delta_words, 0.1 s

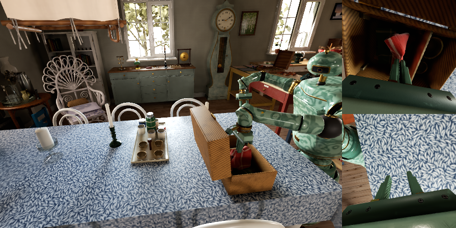R 582 559 1206, 4 93 -37, -99 0 -10, 40. L 330 540 660, -1 100 1, -12 -1 99, 2. Base. Camera 683, -1 44 90, 100 3 0

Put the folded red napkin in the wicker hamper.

R right 0 L right 1 down 10 near 10 tipaway 0 close 2
